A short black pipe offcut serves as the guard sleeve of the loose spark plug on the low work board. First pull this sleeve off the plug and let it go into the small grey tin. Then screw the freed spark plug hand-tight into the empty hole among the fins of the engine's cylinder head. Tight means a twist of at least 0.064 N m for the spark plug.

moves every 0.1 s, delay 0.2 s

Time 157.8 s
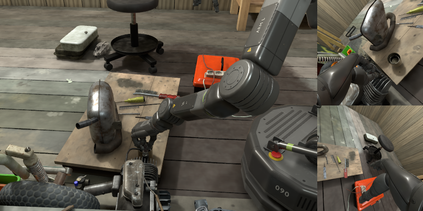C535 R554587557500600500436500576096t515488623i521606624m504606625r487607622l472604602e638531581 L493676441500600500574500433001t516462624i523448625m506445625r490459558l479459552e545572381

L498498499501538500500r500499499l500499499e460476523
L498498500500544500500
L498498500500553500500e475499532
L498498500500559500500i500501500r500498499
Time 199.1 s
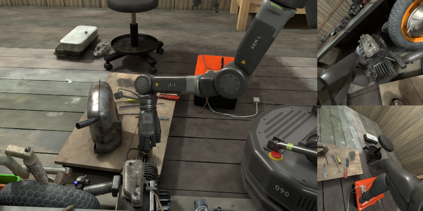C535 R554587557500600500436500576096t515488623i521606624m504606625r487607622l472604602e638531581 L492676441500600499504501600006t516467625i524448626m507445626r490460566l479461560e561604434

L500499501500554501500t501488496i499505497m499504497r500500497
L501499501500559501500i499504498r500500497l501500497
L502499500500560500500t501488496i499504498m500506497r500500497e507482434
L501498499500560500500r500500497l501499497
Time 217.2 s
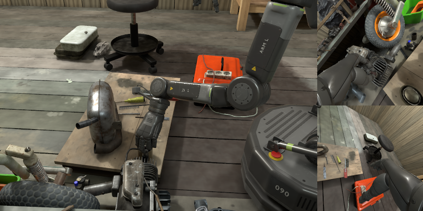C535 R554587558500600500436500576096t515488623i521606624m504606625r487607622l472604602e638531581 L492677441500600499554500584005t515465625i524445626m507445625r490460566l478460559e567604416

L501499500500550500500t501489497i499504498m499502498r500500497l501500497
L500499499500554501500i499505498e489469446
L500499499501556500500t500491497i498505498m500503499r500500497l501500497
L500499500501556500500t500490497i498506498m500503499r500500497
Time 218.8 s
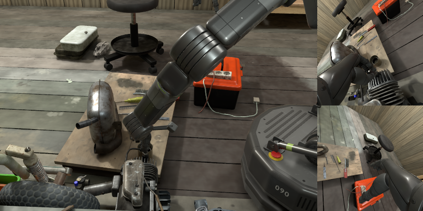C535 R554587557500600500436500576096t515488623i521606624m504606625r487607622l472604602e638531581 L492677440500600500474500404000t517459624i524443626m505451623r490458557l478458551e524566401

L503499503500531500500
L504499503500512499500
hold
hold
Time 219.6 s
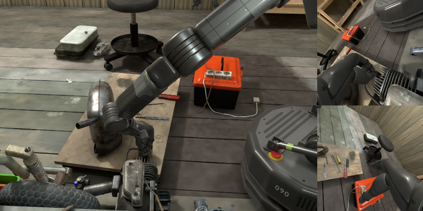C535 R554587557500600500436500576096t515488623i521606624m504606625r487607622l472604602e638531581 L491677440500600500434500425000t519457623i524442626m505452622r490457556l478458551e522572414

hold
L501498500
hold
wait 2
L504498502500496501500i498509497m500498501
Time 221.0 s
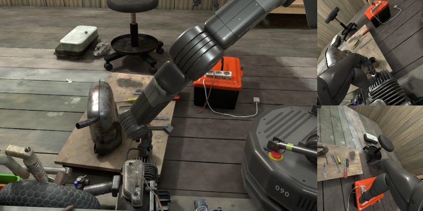C535 R554587557500600500436500576096t515488623i521606624m504606625r487607622l472604602e638531581 L492677440500600500506500400029t515474624i524432625m506429625r490459563l478460557e526564394

L501499502500457500500r500500502l501500501
L502500502500459500500
L501500502500455501500
L500499499500450501500l500501501e558545492
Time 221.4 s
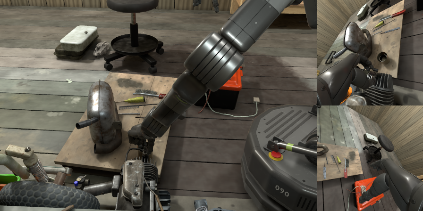C535 R554587557500600500436500576096t515488623i521606624m504606625r487607622l472604602e638531581 L493677441501600500563500422027t515474624i524432625m506432625r490459566l479460559e536567385

L499498498500446501500
L498497499500446501500e550548521
R501499500 L500498500500446501500
L499498502499446501500e532544545
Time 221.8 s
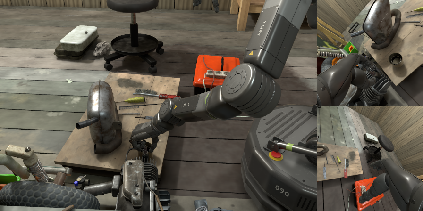C535 R554587557500600500436500576096t515488623i521606624m504606625r487607622l472604602e638531581 L493677440501600500598499482027t515474624i524432625m506432625r490459566l478461560e558585385

L500499502499446501500
L500500502499452501500
L501502503500471501500
L500506502
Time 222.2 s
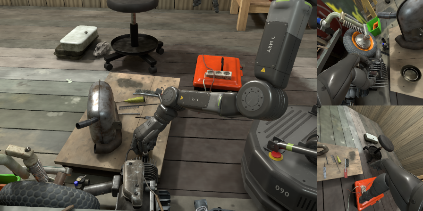C535 R554587557500600500436500576096t515488623i521606624m504606625r487607622l472604602e638531581 L493677440500600500586500551027t515474624i524432625m506432625r490459566l478461560e569600402

L499508501
L499507501
L500505502500500500500
L501503501
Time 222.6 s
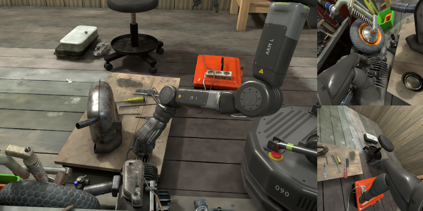C535 R554587557500600500436500576096t515488623i521606624m504606625r487607622l472604602e638531581 L492681440500600500581500559027t515474624i524432625m506432625r490459566l478461560e569602407

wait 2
L500499500
hold
Lt500499500m500501500
Lt500495500i500504500m500505500
Lm500505500
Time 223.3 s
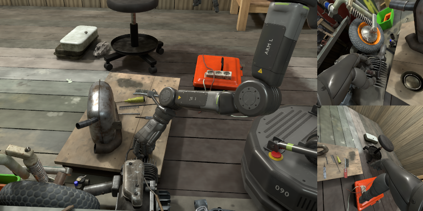C535 R554587557500600500436500576096t515488623i521606624m504606625r487607622l472604602e638531581 L493682441500600500581500559027t515474624i524432625m506432625r490459566l478461560e569602408

Lt500495500i500504500m500505500
Lt500496500i500504500m500505500
Lt500501500i500504500m500505500
Lt500501500i500504500m500503500
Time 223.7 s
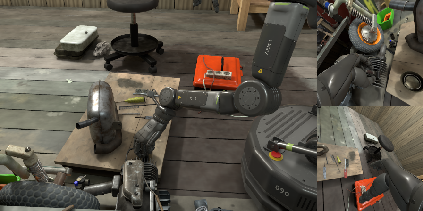C535 R554587557500600500436500576096t515488623i521606624m504606625r487607622l472604602e638531581 L493682441500600500581500559016t515469625i524437625m506439626r490459566l478461560e569602408

Lt501492498i499502499m500503498l500500499
Lt502481494i498507497m499508495r500500497l501499498
Lt502474491i498510496m499512494l501500497
Lt503477491i498511496r500500497l501499497
L500498500500505500500r500500497
L500498500500511500500t503477491i498512496r500500497l501500498e496494488
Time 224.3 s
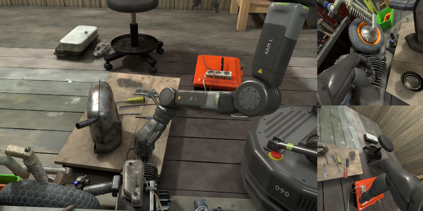C535 R554587557500600500436500576096t515488623i521606624m504606625r487607622l472604602e638531581 L493682441500600500581500559012t514467624i523439625m506441625r490459563l479461557e569602408

L500498500500516500500r500500497l500500498
L500498500500517501500
L500498500500518501500r500499497l500500498
L500498500500518500500t500475490i498514495m500511495l500499498
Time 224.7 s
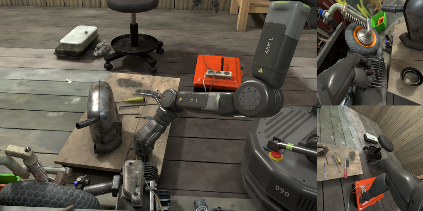C535 R554587557500600500436500576096t515488623i521606624m504606625r487607622l472604602e638531581 L493682440500600499591500541011t517466624i523438625m505442625r490459560l479460554e568599402

L500498501501518500500m500510495r500499497l500499498
L500498501501517500500l500499498
L500498501500517500500t498475489r500499498
L500498501500518500500
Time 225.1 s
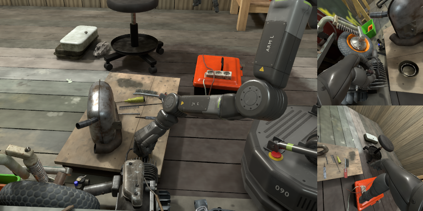C535 R554587557500600500436500576096t515488623i521606624m504606625r487607622l472604602e638531581 L493682440500600500598500520011t518466624i522438625m505443624r490458557l478459552e566595395

L500498501501515500500
L501498501501510500500
L500498500500500500500t496476490i499516494r499499500l500499500
hold
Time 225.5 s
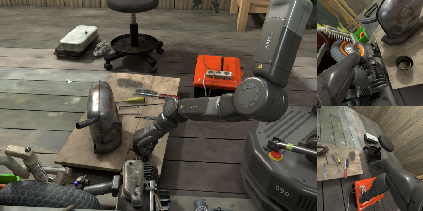C535 R554587557500600500436500576096t515488623i521606624m504606625r487607622l472604602e638531581 L493682440500600500600500501010t519465624i522437625m505443624r490458556l478459551e563592391

Lt494476490m500509496
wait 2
Lt497478491i498514495m500507496
Lt497490497i499506498m500503498
Lt501500500i500499500m500499500
Lt500501500m500499500
L501499500t500501500i500499500m500498500
Lt499501500i500498500m500498500
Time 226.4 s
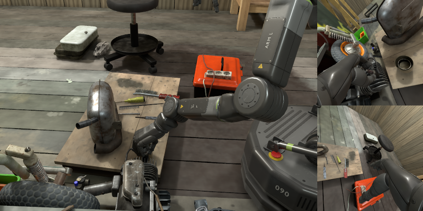C535 R554587557500600500436500576096t515488623i521606624m504606625r487607622l472604602e638531581 L492682440500600500600500503014t519468624i523436625m505442625r489457556l478458551e564592391

L501499500t500503500i500496500m500496500
Lt498508500i500493500m500489500r500502503l501502503
Lt497506500i500495500m501488500r501503504l500501503
Li500499500m501493500r500500505l500501504
Lt498501500m501499501r500500504
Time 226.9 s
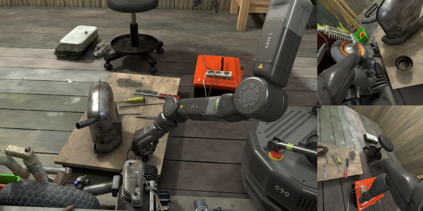C535 R554587557500600500436500576096t515488623i521606624m504606625r487607622l472604602e638531581 L493682440500600500600500503029t517474624i523429625m506431625r490459559l478459553e564592391

L500493500r500500502
L500484500r500500502l501500502
L500473500m500501500r500500502
L501465500r500500502
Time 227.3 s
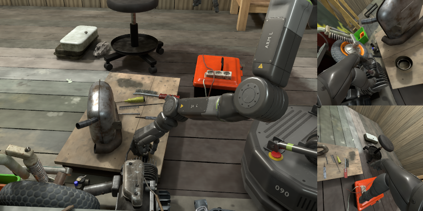C535 R554587557500600500436500576096t515488623i521606624m504606625r487607622l472604602e638531581 L493679440500600500600500503030t515475624i523430625m506430626r490459562l478460556e564591390

L506457499r500500502l500500502
L514453499e500479476
L521454499r500501501l500501501e504479476
L525458499r500501501e507481479
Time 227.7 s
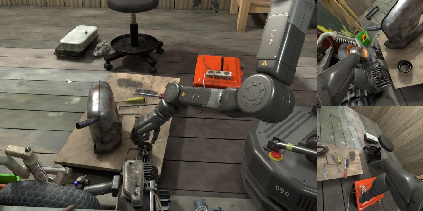C535 R554587557500600500436500576096t515488623i521606624m504606625r487607622l472604602e638531581 L495664440500600500600500503030t515476624i523430625m506431626r490459565l478460559e564585382

L524467499e508486483
L519473499l501500501e506489488
L512484499e503494493
L505492500
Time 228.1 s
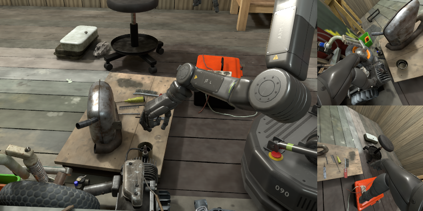C535 R554587557500600500436501576096t515488623i521606624m504606625r487607622l472604602e638531581 L504650440500600500600500503030t515476624i523430625m506431626r490460566l478461559e567578374

hold
hold
hold
hold
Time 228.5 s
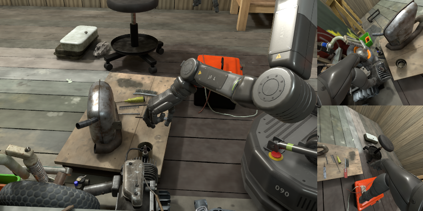C535 R554587557500600500436500576096t515488623i521606624m504606625r487607622l472604602e638531581 L505648440500600500600500503030t515476624i523430625m506431626r490460566l479461560e567577373

hold
hold
hold
hold
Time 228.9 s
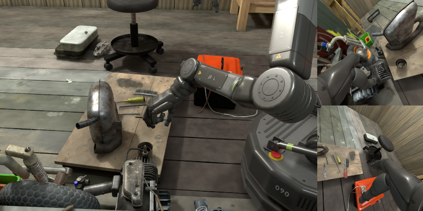C535 R554587557500600500436500576096t515488623i521606624m504606625r487607622l472604602e638531581 L505648440500600500600500503030t515476624i523430625m506431626r490460566l479461560e567577373

hold
hold
hold
hold
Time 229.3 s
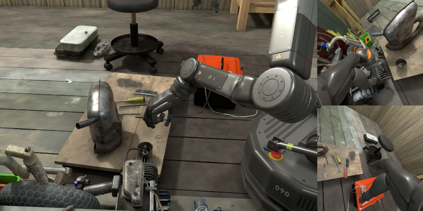C535 R554587557500600500436500576096t515488623i521606624m504606625r487607622l472604602e638531581 L505648440500600500600500503030t515476624i523430625m506431626r490460566l479461560e567577373

done
